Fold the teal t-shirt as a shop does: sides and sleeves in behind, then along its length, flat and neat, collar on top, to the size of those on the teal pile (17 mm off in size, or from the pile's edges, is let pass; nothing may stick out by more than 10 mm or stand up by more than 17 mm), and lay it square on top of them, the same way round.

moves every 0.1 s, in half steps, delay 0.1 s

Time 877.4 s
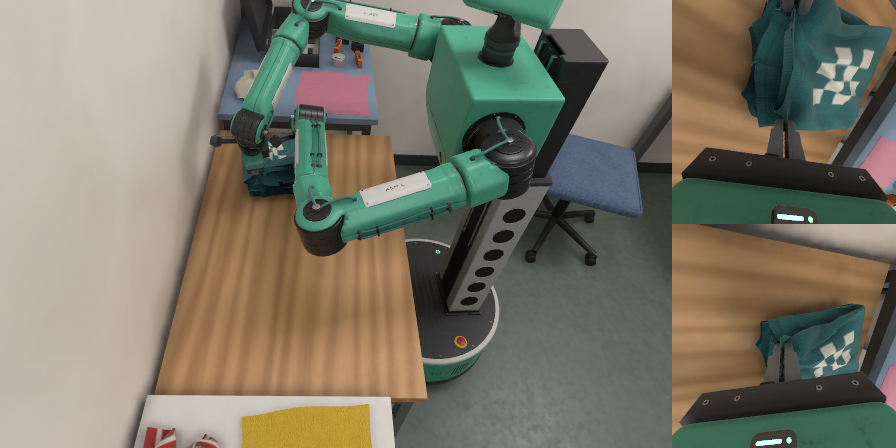C551 R449734488496595530475470592003e487646551 L479736500486595528475469592004e499681394

R512502502 L502502500
R512502502
R510504502 L502502500
R508506500 L502502500
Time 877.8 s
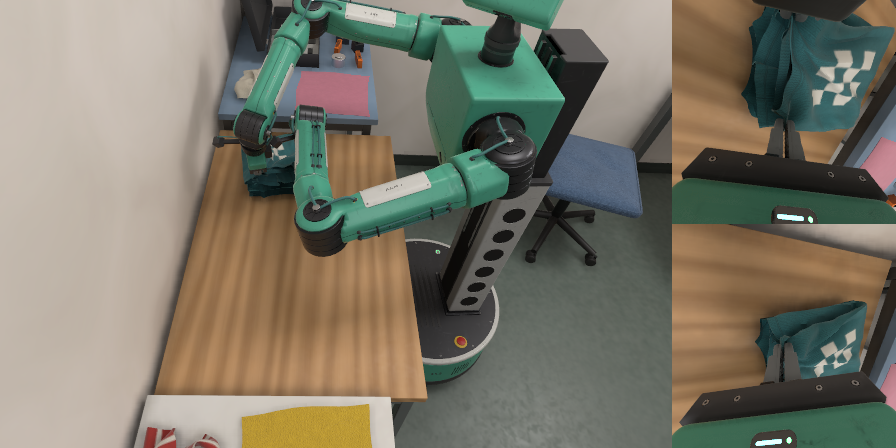C551 R451735489495595530475469592003e487646551 L479737500486595528475469592004e499681394

R506506500 L502504500
R504506498
R504508498 L502502500
R504510498 L502504498
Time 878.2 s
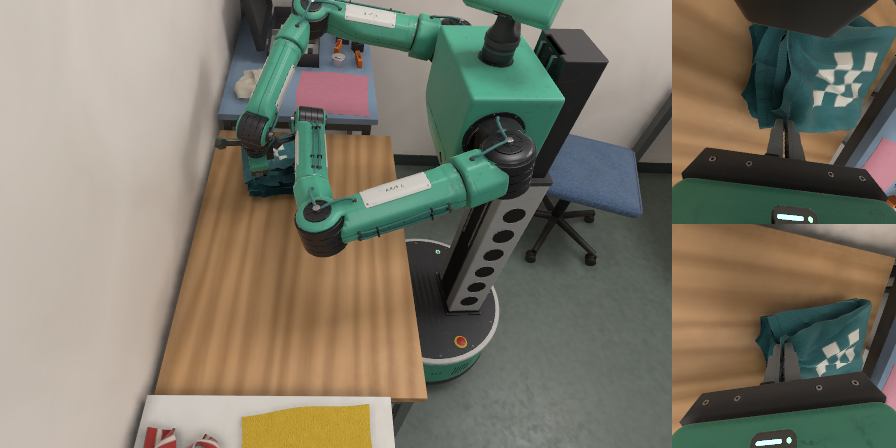C551 R452736489496595530475469592003e487646551 L479738500486595528475469592004e500681394

R504510498 L504504498
R502508498 L504502498
R502506498
L502500500
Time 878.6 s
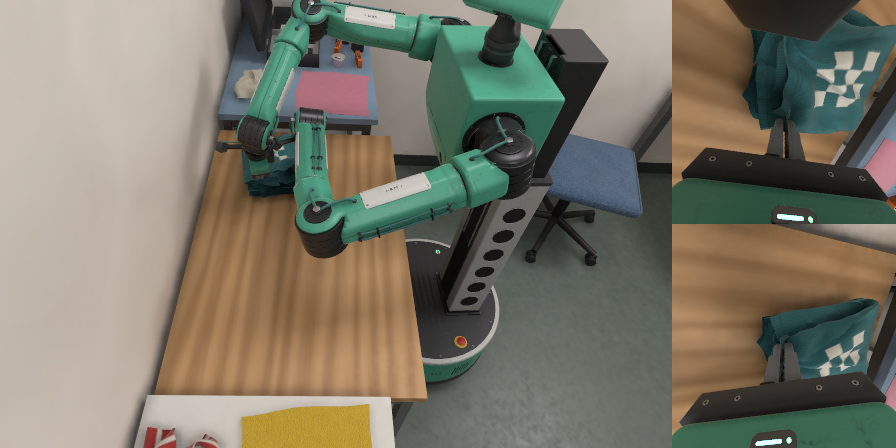C551 R452739488495595530475469592003e487648550 L479738499486595528475469592004e500682393

hold
hold
hold
R504500496500500500515
R504500490
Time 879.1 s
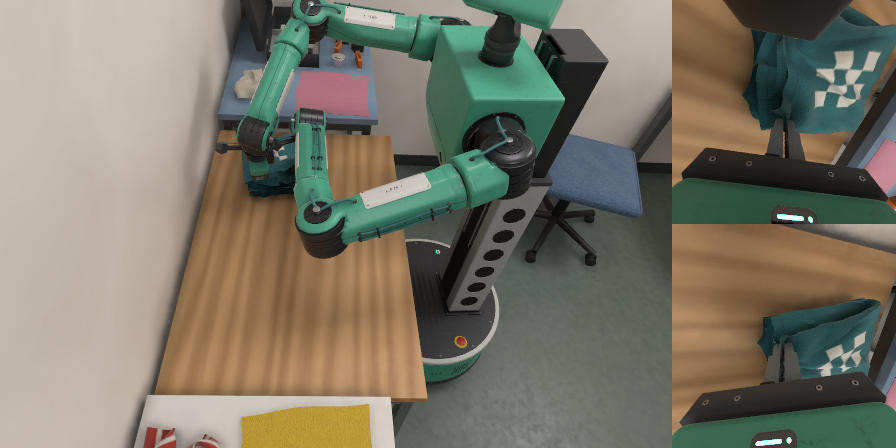C551 R452739488495595530475469592003e487648550 L479739499486595528475469592004e500682393

R504500490498500500500
R504498492496500500500
R504496492490500498500
R504496490484500497500
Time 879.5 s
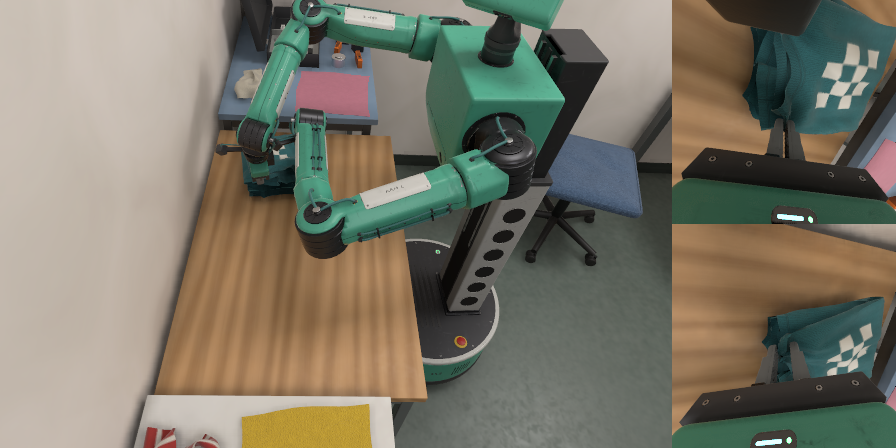C551 R453739486496596529475471592018e486649549 L479739499486595528475469592004e500682393

R502496490482500495500
R502498490482500495500
R502500490482500495500
R502500492482500495500
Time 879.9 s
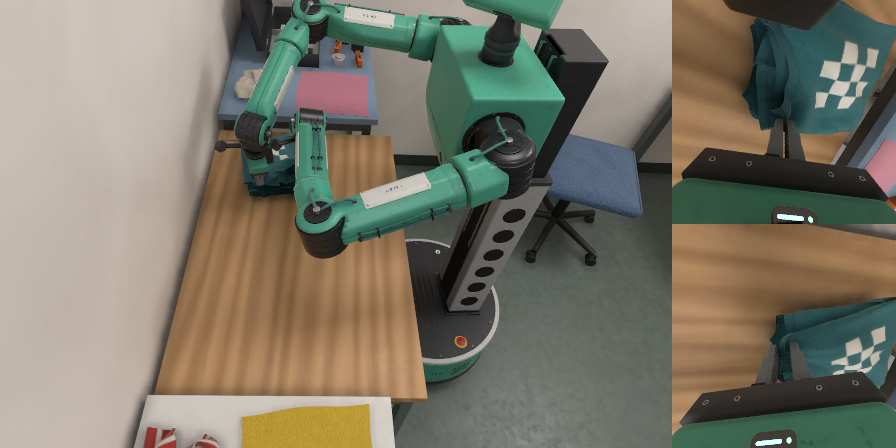C551 R453739483499599516474484595018e487650554 L479739499486595528475469592004e500682393

R502502494482500497500
R502504496484500497500
R502510498486500496500
R502510500
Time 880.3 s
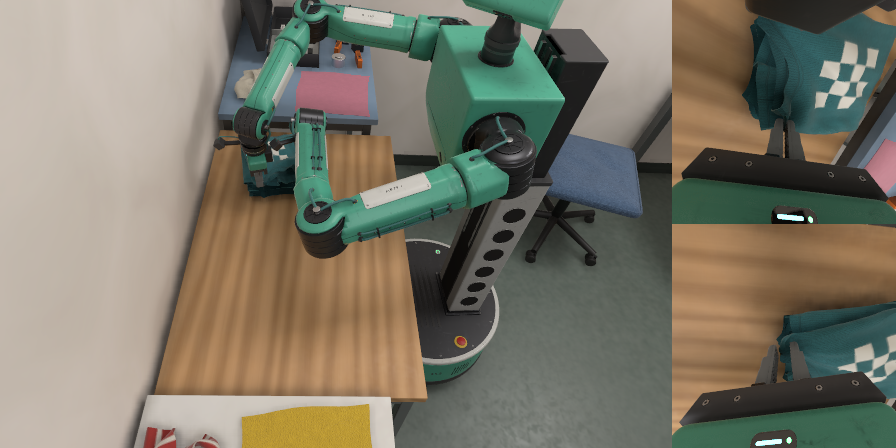C551 R453740482502600504474497597018e487653560 L479739499486595528475469592004e500682393

R502496500496500498500 L502498500500500502500
R502476498498500500503 L502498500498498504500
R500460498 L502498500498498506500
R500454500500498500504 L502498500498498508500
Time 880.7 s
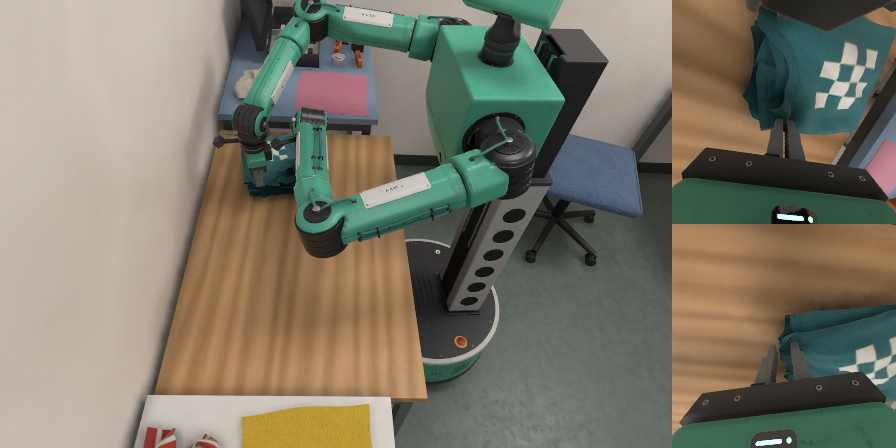C551 R453738482503600501474500597021e487654562 L479739499484595527475469592004e500682393

R498460502500488500500 L502500498498498506500
R496472502500476502500 L502500500496498506500
R492480504498468502500 L502498500494498504500
R490482508498464502500 L502498500494498504500
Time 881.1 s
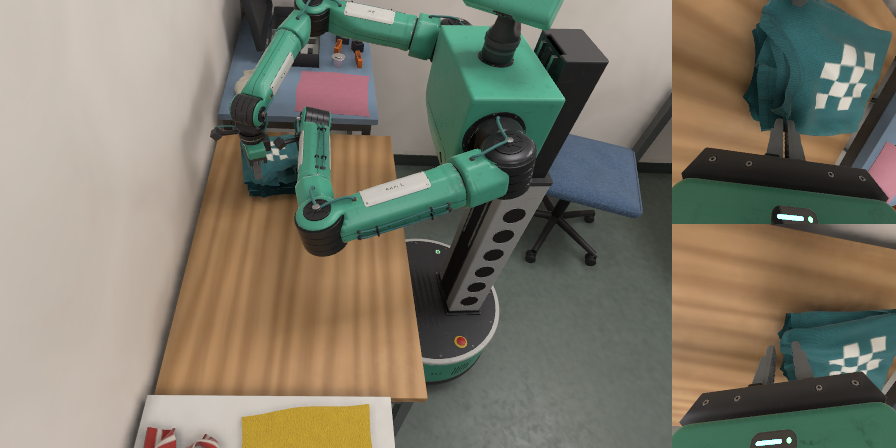C551 R452732482503600501466500594024e488650563 L479739499480595526475470592004e499682394

R488484512500464502500
R490484512500464502504 L502498500496500504500
R488486510500466502500 L502498500496498504500
R488488512500466502500 L502498500494498504500
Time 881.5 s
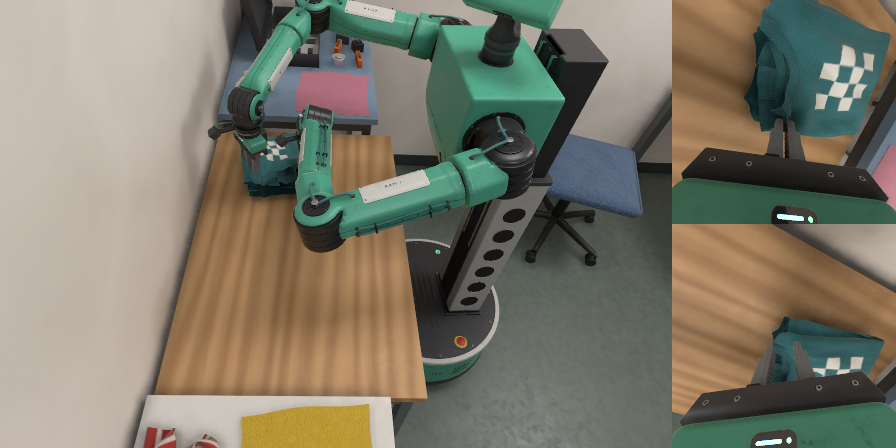C551 R449728485501600501440500580028e488650565 L479739499477595522475473593004e499681396

R490492512498464502500e500496502
R492494510498464502503e500498502 L502498500496500502500
R494496510500464502500 L502498498496498502500
R494498510500466500500 L502498498496498504500
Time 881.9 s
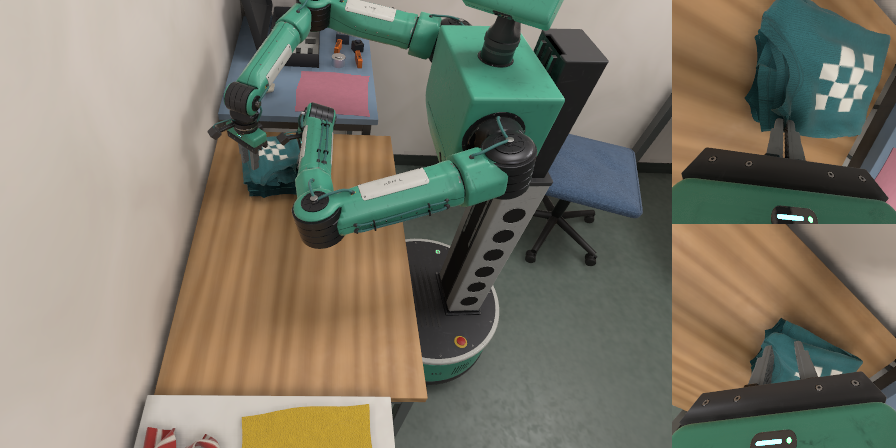C551 R447727487500600500422500562031e489648567 L479739500475595519475475594004e498680398

R496498510500466500500
R498498510500466500500 L502498500498500502500
R498498510500464500500 L502498500
R498498510500464500503 L502498500498500500500
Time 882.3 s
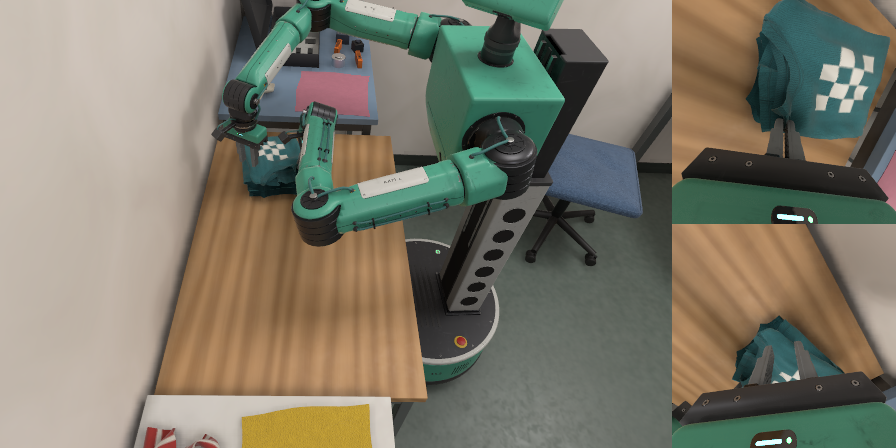C551 R446727489500600500410500544031e489649569 L479739499473595517475476594004e498679399

R498498510500464502500 L502498500498500500500
R500498510500464502500 L502498500498500502500
R500498510500466500500 L502498500498500502500
R500498510500466500500
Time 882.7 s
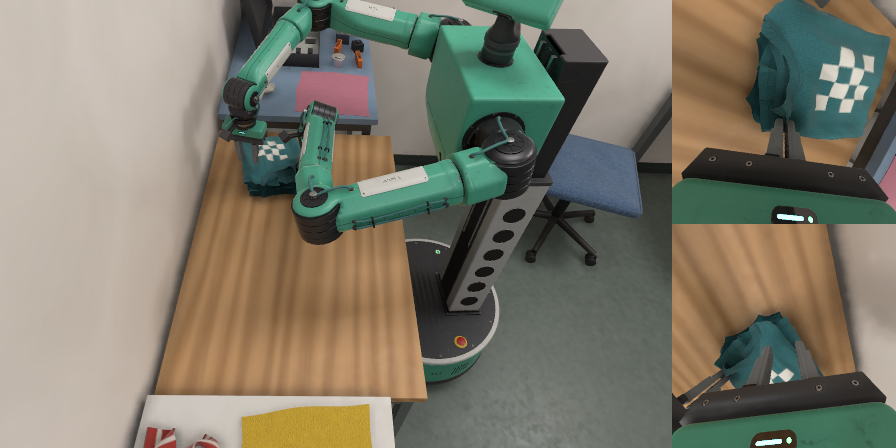C551 R445727492500600500401500516034e490650571 L479739499472595515475477594004e498679399

R500498510500466500500 L502498500498500500500
R502498510500464500503 L502500500498500502500
R504498510502466500500 L502498500498500502500
R504498510502470500500 L502498498
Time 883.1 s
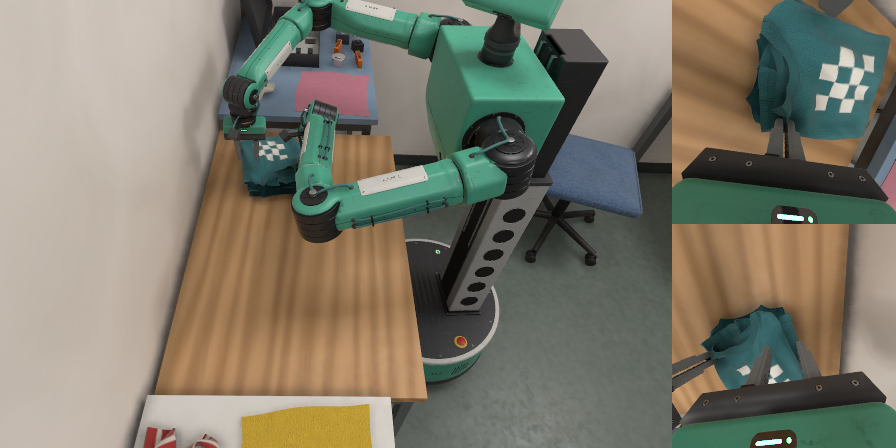C551 R445727494500600500400500490037e490651573 L479739500472595514475479594004e497679400

R502498506500476500500
R502498504500482500500
hold
hold
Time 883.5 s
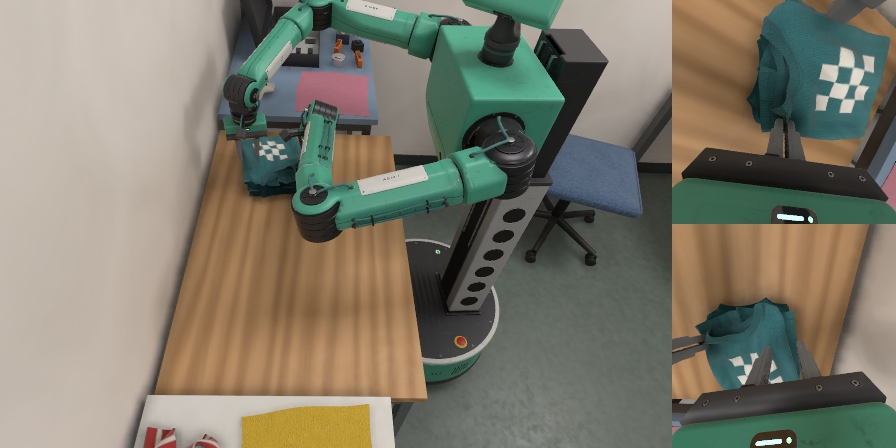C551 R445727495500600500403500474037e490651574 L479739499472595514475479594004e497679400

R502498500
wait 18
R502504500498498504497
R502512500498498508500
R504522500496500510500
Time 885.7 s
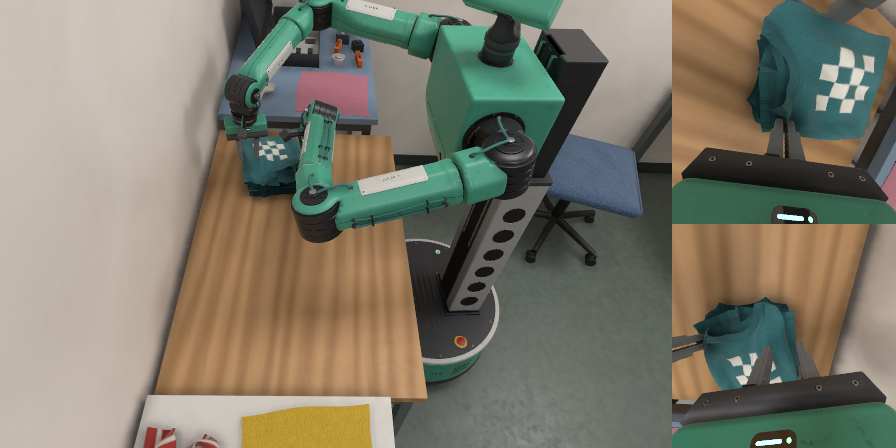C551 R445727495499600500403499474034e491652574 L479739499472595514475479594004e497679400

R502526498496500512496
R500530500496500514500
R500532500496500514500e500508502
R502532500498500510500e500514502
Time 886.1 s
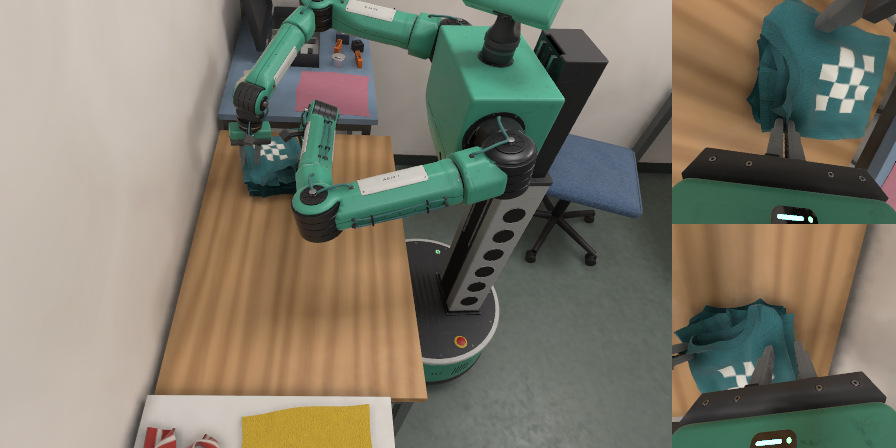C551 R445734495490599497404489474030e491654577 L479739499472595514475479594004e497679400

R502528498498500506500e498514496
R504524498e498516496
R504518498498500502500
R502508500500500502500
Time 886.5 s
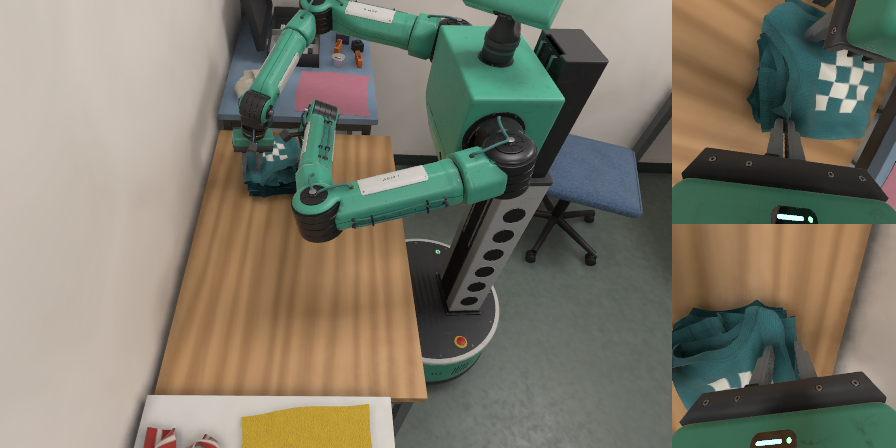C551 R445740495486599496405485474030e491656577 L479739499472595514475479594004e497679400

hold
hold
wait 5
R504498500500500498494
R508500500502500494488
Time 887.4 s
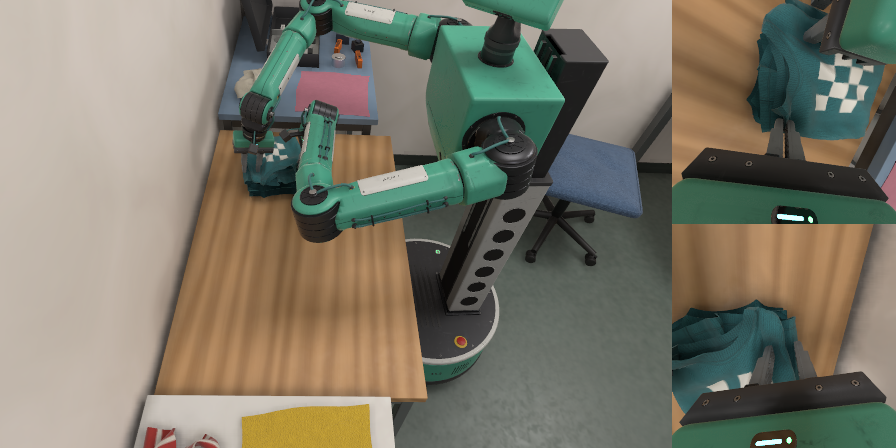C551 R445740495485599496405485474030e491656577 L479739499472595514475479594004e497679400

R510500502502500492500
R508500500502500494493
R508500502502500496500
R510500502502500496495
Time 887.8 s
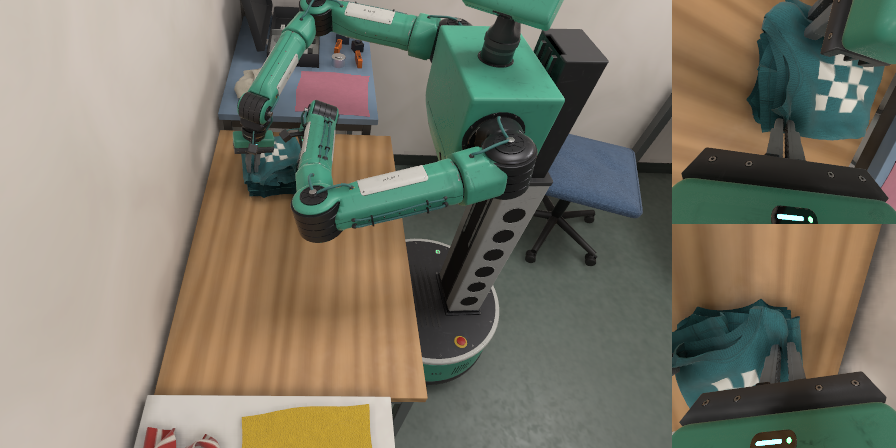C551 R446741495490599497404489474011e491657577 L479739499472595514475479594004e497679400

R510500502502500496495
R508500502502500496500
hold
R504498500500500498500
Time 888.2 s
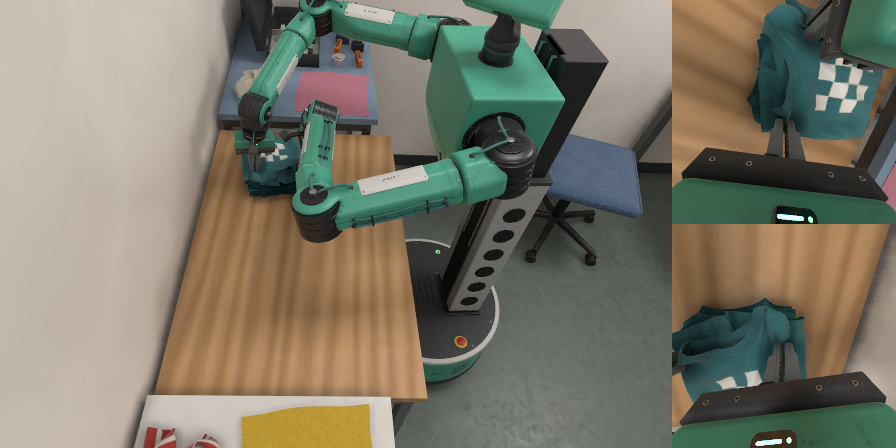C551 R447741496492600498404492474004e491657576 L479739499472595514475479594004e497679400

R504496498500500496500
R502494500502502494500
R502494500502500492500
R502492500504500490500
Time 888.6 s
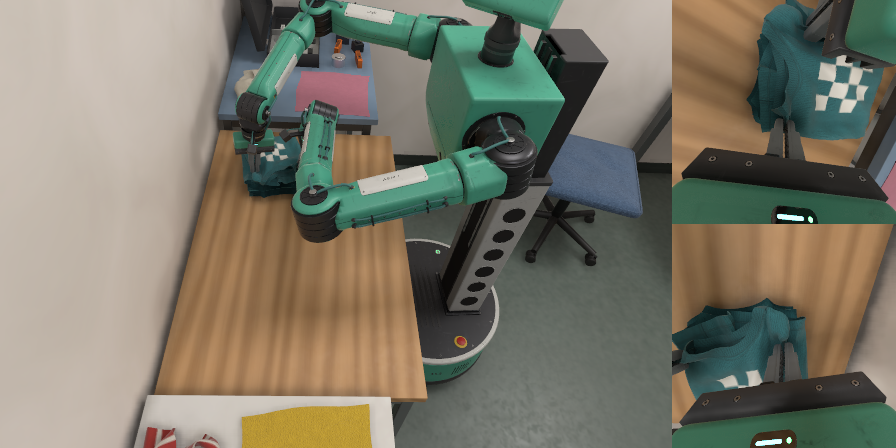C551 R448741496495600498404495474004e491657576 L479739499472595514475479594004e497679400

R502490498504500488500
R502490498504500488500
R502492498502500490500
R502492500502500494500
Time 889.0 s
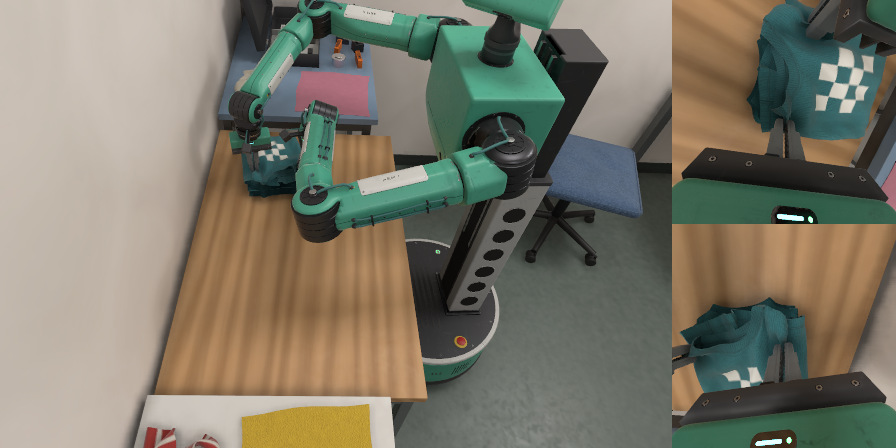C551 R448739496504600501404504474004e490657573 L479739499472595514475479594004e497679400

hold
hold
hold
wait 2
R500496498502500498500
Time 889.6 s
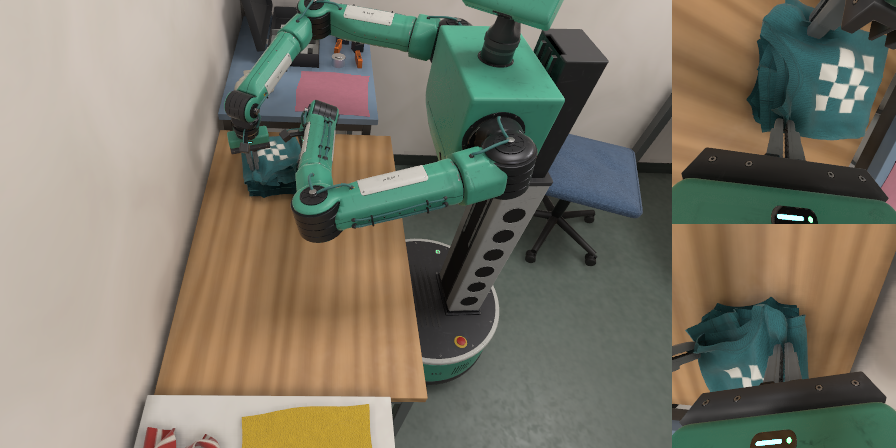C551 R448738496506600501404506474004e490657572 L479739499472595514475479594004e497679400

R500492498502500496500 L500496500500500498500
R498490498502500494500 L500494500502500496500
R498490498502500492500 L500494500506500496500
R498492496502500492500 L500494498506502496500
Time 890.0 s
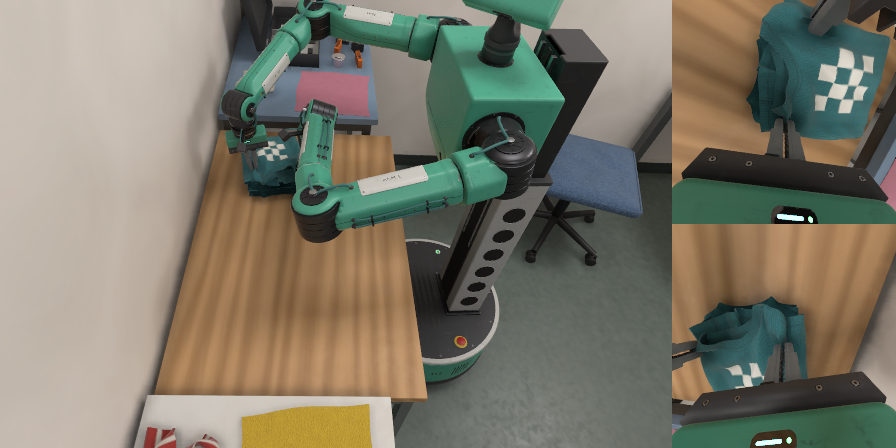C551 R447737496510600503404510474004e489657571 L479738500473595515475478594004e497678400

R500494496502500492500 L498496496506502494500
R498498498504500490500 L498498496506502494500
R498500496504500490500 L498500498508502494500
R498502496504500490500 L498500498508502494500
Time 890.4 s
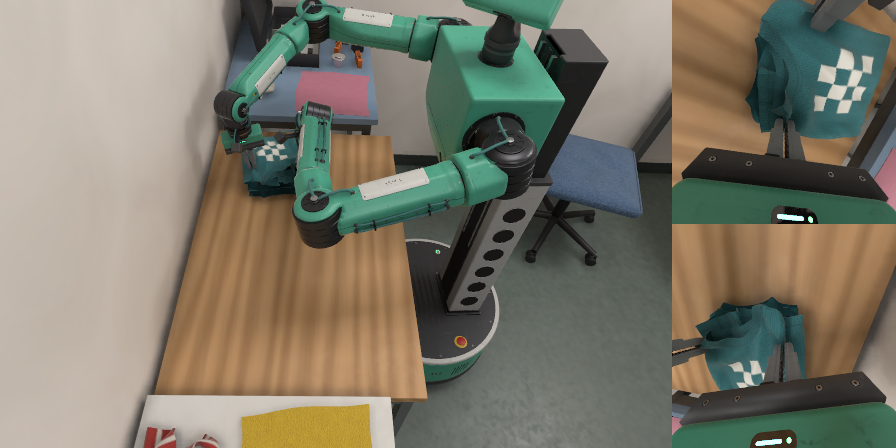C551 R446737495517599504405517474004e488658568 L478738499478596519475475594004e498680397

R500502496502500492500 L500502498508502494500
R500504498502500492500 L500502498508502496500
R500504498502500494500 L500502498506502496500
hold
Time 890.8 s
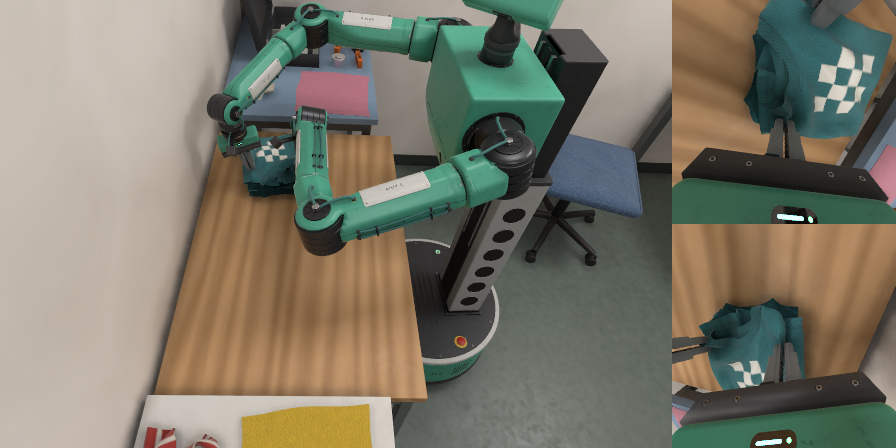C551 R445738495523597506406523475004e488660564 L477739499482595525475471592004e499682394

L502500500500500500500
hold
hold
R502502500500500502500 L502500500502500500500
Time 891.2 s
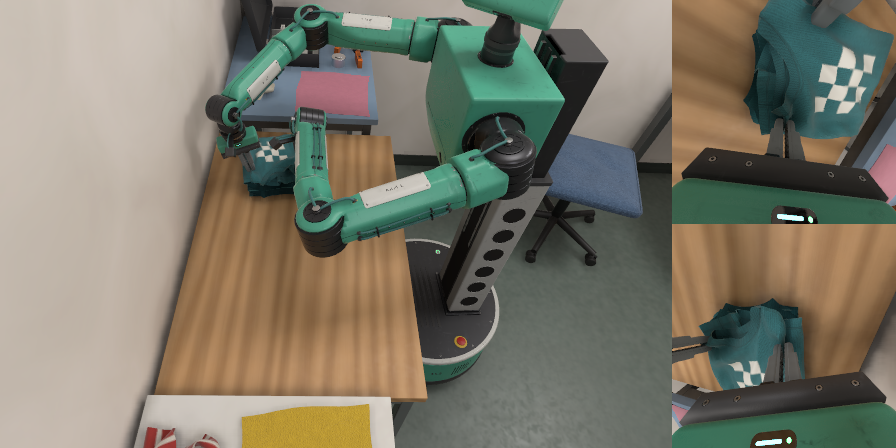C551 R445738494523597506406524475004e487660563 L477739499482595525475471592004e500682394

R502504498498500504500 L502504500
R504506498498500504500 L502508498502500498500
R502504500498500504514 L504508498502502498514
R496504498500500504500 L504504494e504502490
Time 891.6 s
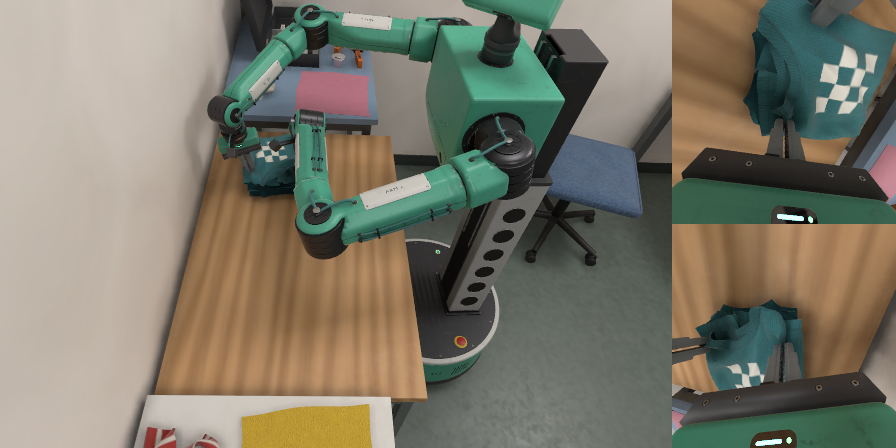C551 R445739494521598505406522474004e488661564 L477740499483595526475470592005e500683393

R492500496 L506500490502500500500e504498488
R494498496500500502500 L504498488500498500500e502496492
R496498498498500504500 L504500490496500498500
R498496498498500508500 L504498492488500496500
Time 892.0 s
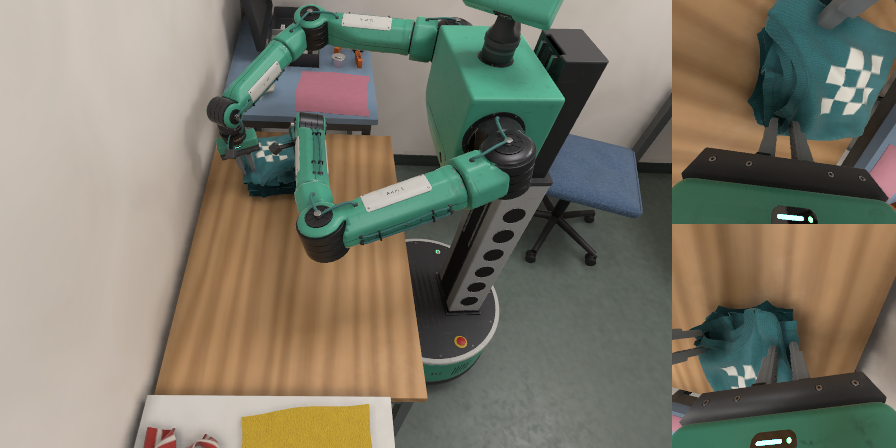C551 R444740494519598505405520474018e487661563 L478741497484595527475470592018e501683391

R498494498496500512500 L506496490484500497500
R498494498496500514500 L506496488480500497500
R496496498496500514500 L504498488480500495500
R496498498496500514500 L504500490480500495500
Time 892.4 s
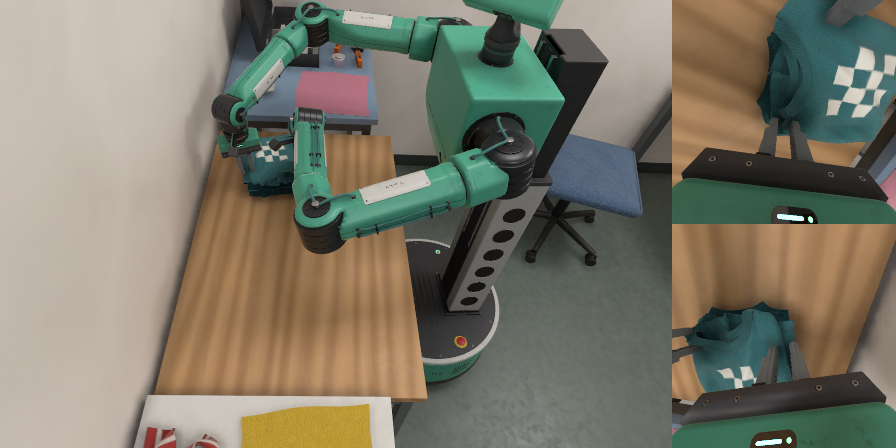C551 R443739493511599503404511474018e488659566 L478740495487598515475482595018e499680394

R498500500496500514500 L504502490480500495500
R500502500496500514500 L504504492482500497500
R500504498496500514500 L504506494486500496500
R500510498496500512500 L502508496490500498500
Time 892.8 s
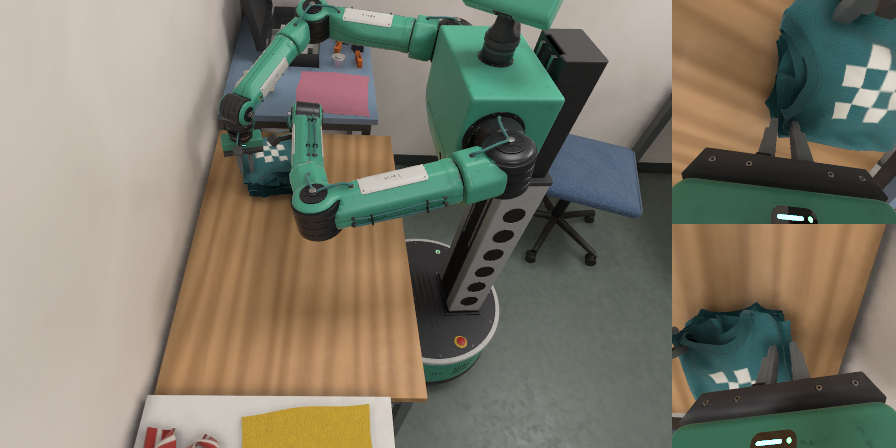C551 R442739493502600501403502474018e489658569 L479741493490599504474494596018e497677400

R502510498496500510500 L500508498492500498500
R502496500 L502496500
R502476500500500502504 L502478500498500500503
R502458500e500476500 L504460498e496476500
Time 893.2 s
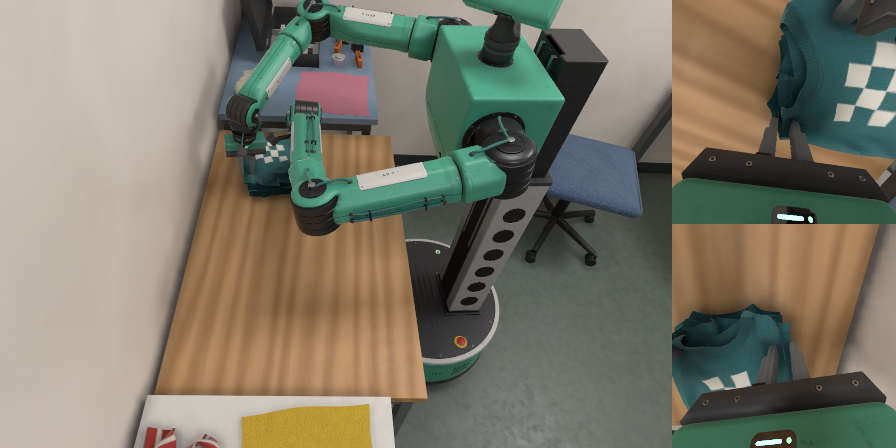C551 R442741493495600498404495474018e489658571 L479742493492600498474500597018e496677403

R504454498500502500500e500474500 L502454498e496472496
R504462498498512500500 L502462500
R504474498498524498503 L502476502500500500503
R504482500498532498500 L500484502
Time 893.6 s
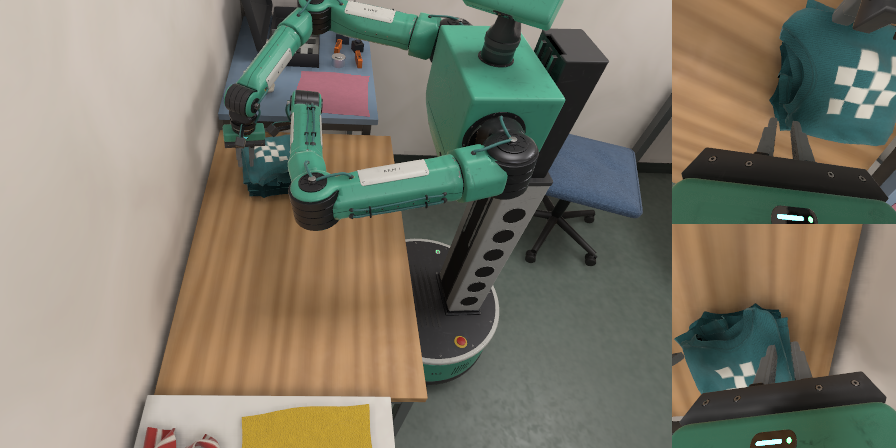C551 R442732493495600498402495480025e490653572 L479734493491600498474500597024e496672403

R504484500498534498500 L500486504
R506486498498534498500 L502488506
R506486498498536498500 L502490508500500500503
R508488498498536498500 L500492508
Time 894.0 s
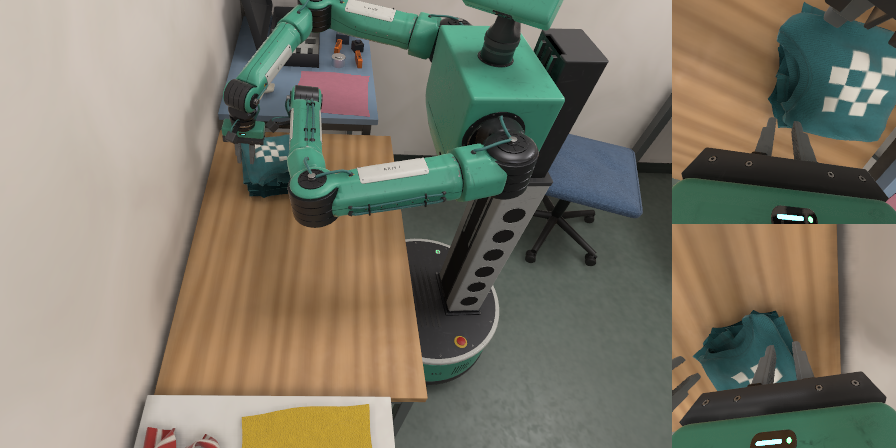C551 R443730493496600498400496501025e490652573 L479732494491600498474500597024e495671404

R508490500498536498504 L500492508
R508492500498536498500 L500492508
R508494500498536498504 L498492508500500500503
R508496498498534496500 L498494508
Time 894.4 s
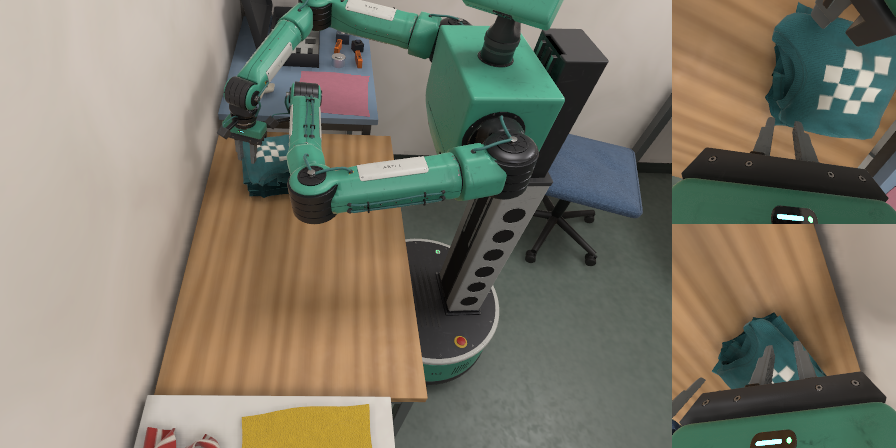C551 R444728493497600497405498530030e490651573 L478730496492600498474500597030e495670406

R508496498498534496500 L500496508
R508496498500536498500e500494496 L500496508
R508498500500536500500e500490496 L500494506
R508498500500534500500 L500494506
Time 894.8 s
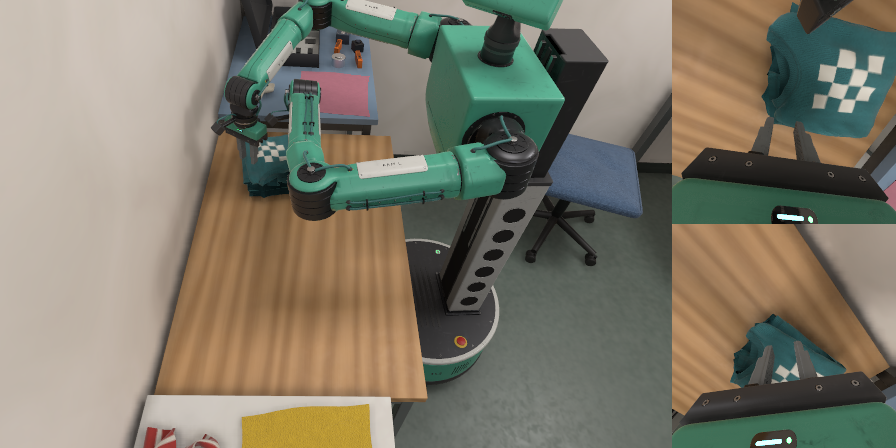C551 R445728493498600497414500551030e490650573 L478730498492600498474500597030e495670408

R506498500502534498500 L500496506
R506498500502536498500 L500496506
R506498500500536498500 L500496506
R506498500500536498500 L500496508
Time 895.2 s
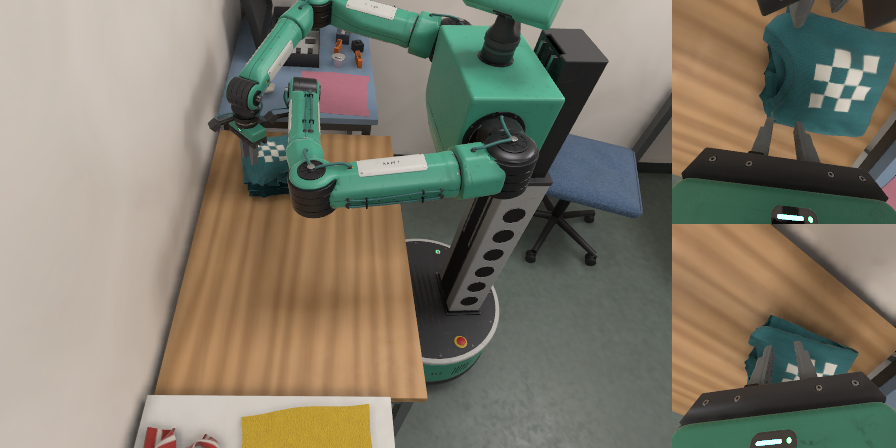C551 R446728493499600498432500573030e490649573 L477729499492600498474500597030e495670409

R506498500502534500500 L500496508
R508498500502534500500 L500496506
R508498502502534498500 L500496506
R506498502500534498500 L500496506
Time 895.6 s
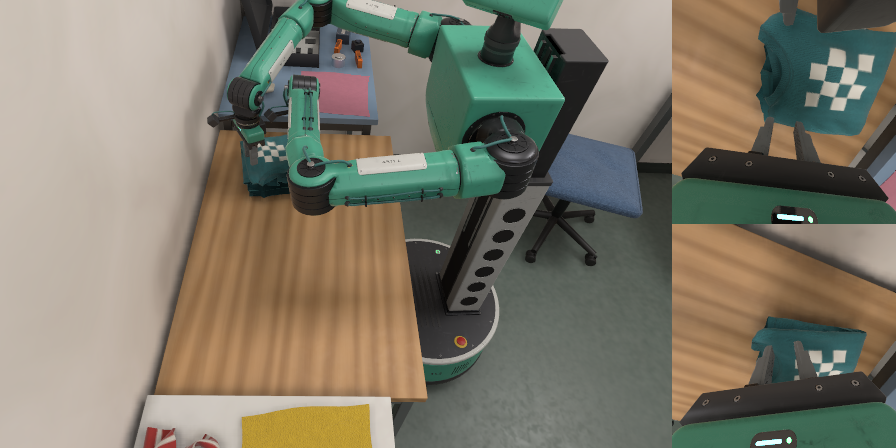C551 R447728493499600499452500588030e490648573 L477728501492600498474500597030e494670411

R506498500500530500500 L500498506
R506498500500524500500 L500498504
R504498500502518500500
R502498500500510500500 L502498500
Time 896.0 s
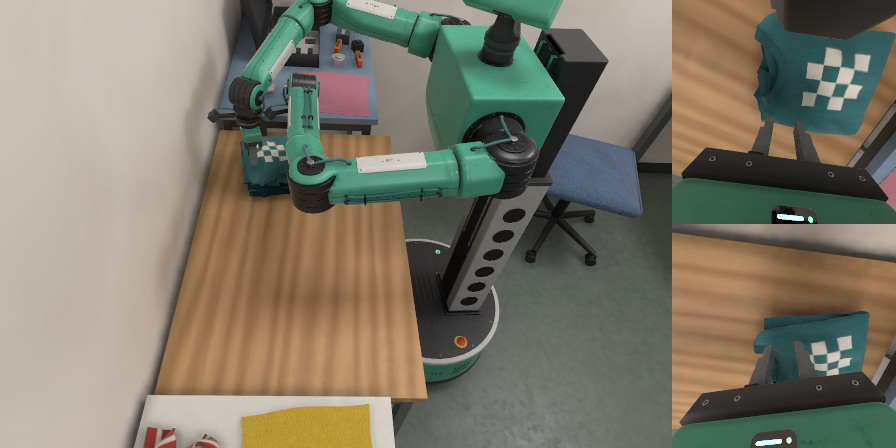C551 R448728493500600499471500596030e490648573 L477728502492600498474500597030e494670412

R502496498500504500500 L502498500
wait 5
L502498498
hold
hold
hold
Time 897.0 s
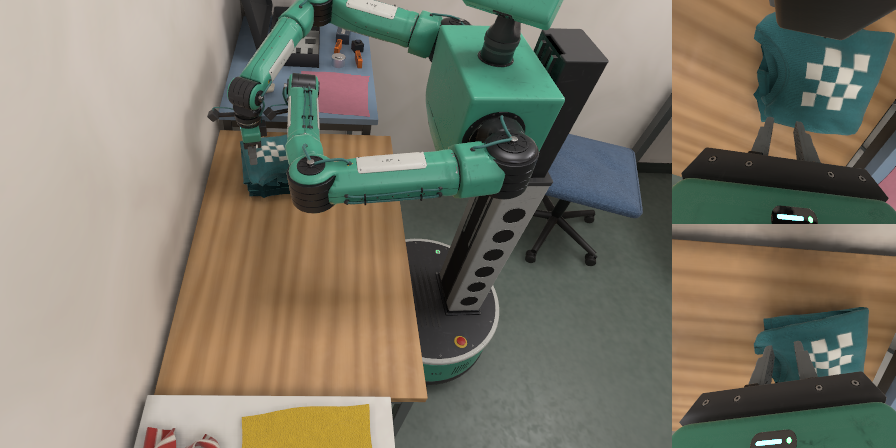C551 R448727493500600500474500597030e490648573 L477728502492600498474500597030e494669412

R529502517500500500497 L507506534498500506497
R553508532500500500495 L510512566496500512495e497496572
R555512536e513494538 L510512570497500516500
R541520527e509502526 L506506550497500516500
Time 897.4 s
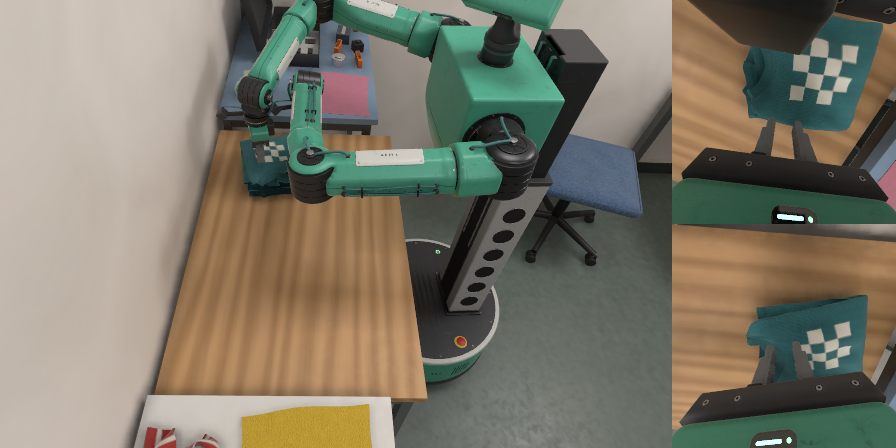C551 R453728496500600500474500597025e492647577 L477730508488599496474500597025e494669420

R520534509 L503502522498500510500
R510550500 L502500504500500506500
R502550498
R502546500 L502498498
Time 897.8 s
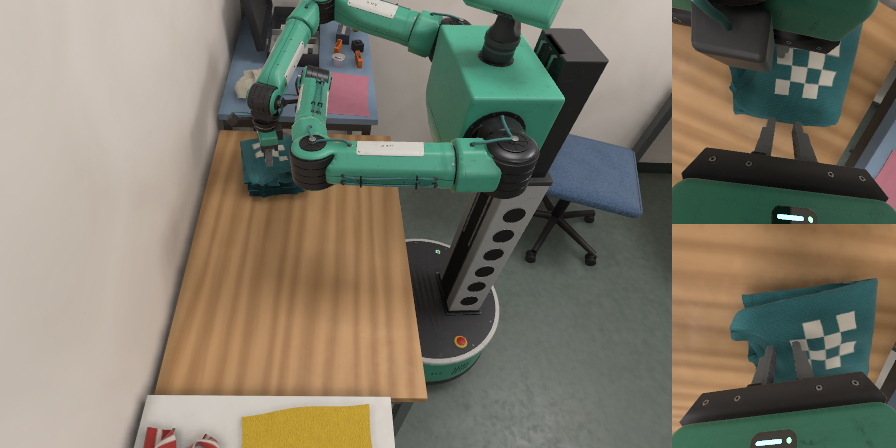C551 R458735500500600500474500597025e493649581 L478731515480598495474500597025e494668427

R502530500
R502518498
R502508498
R504500498
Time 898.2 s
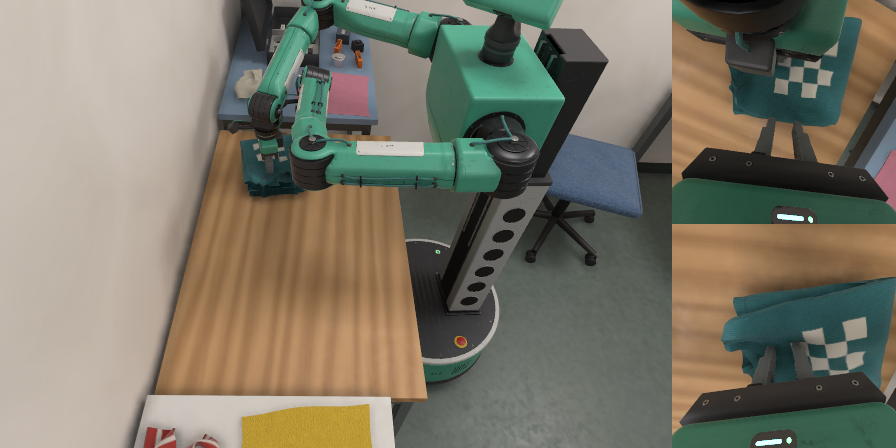C551 R458742500500600500474500597025e492653580 L478731516480598495474500597025e494668427

R504472500
R502444502 L500500500
R497442516 L498498512
R493460536 L493496530
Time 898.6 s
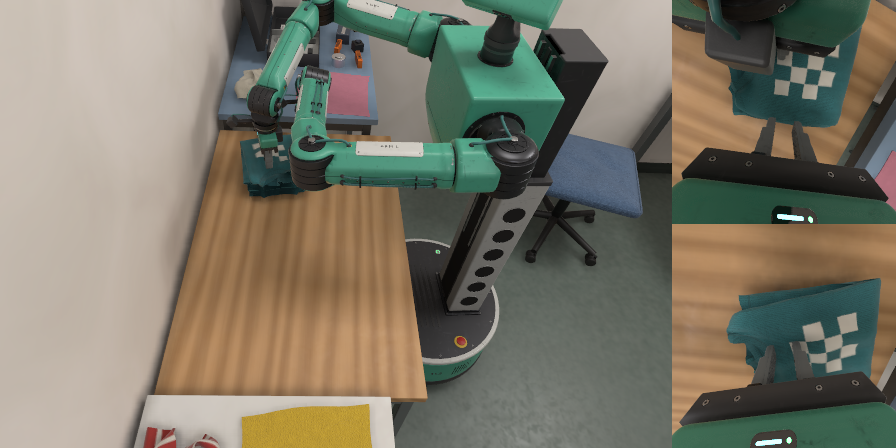C551 R458735500500600500474500597025e493651581 L478731516480598495474500597025e494668427

R486480563e519488541 L486496551
R481492573 L482498561
R486514555 L488498544
R497536522 L495498518
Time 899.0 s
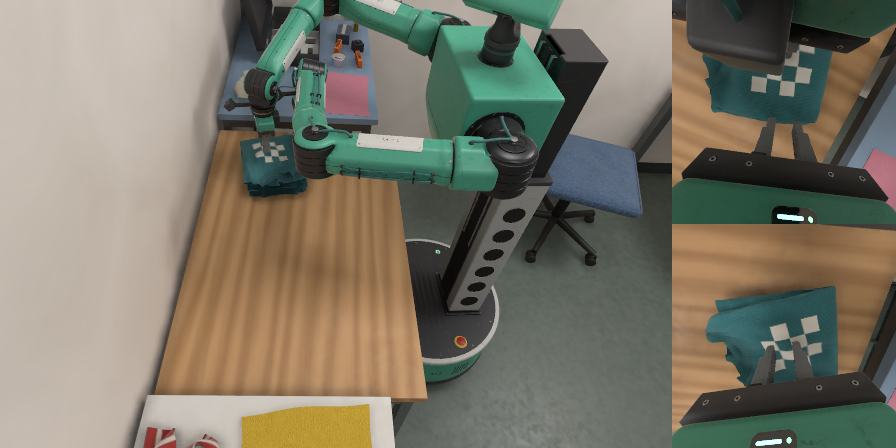C551 R454732513500600499474501597025e497647590 L474731526480598494474500597025e495669436

R502546502
R502542496
R502532498
R502518500
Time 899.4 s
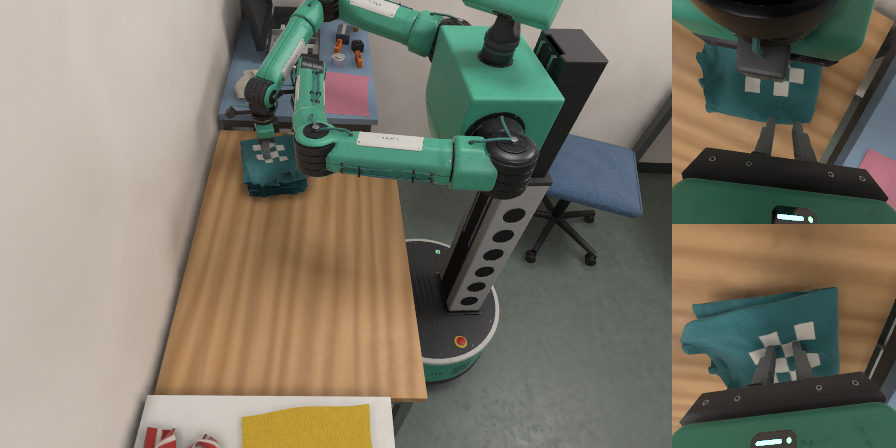C551 R454741514500600500474500597025e497652590 L474731527480598495474500597025e496669439

R502510500
R502504500
R502478500
R502450502 L500498500
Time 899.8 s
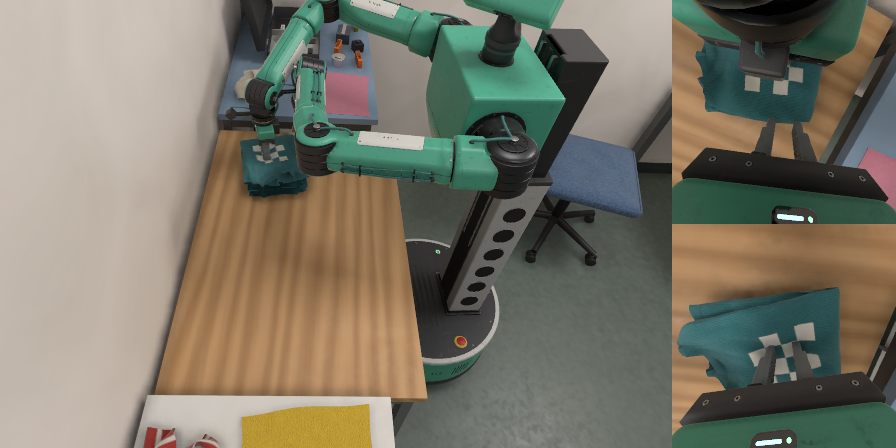C551 R454741514500600499474501597025e497653590 L474731527480598495474500597025e496669439

R498446514 L498498506500500502500
R495458530 L494498514
R488476552e517486527 L485500525498500504500
R480488565e519492531 L479506533498500504500
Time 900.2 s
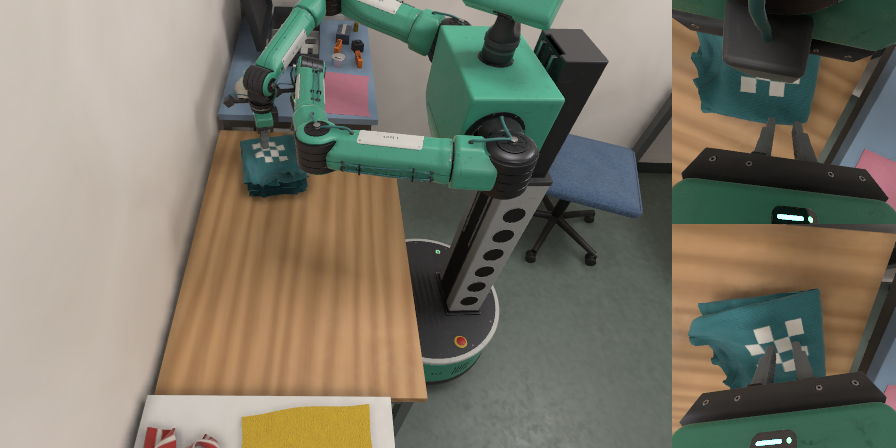C551 R453733519500600499474500597025e499649594 L473731529479598494474500597025e496669440

R486512549e511508520 L485524525498500504500
R495538522e498526502 L496542508
R500548502 L500548496
R502542496 L502544496502500502500
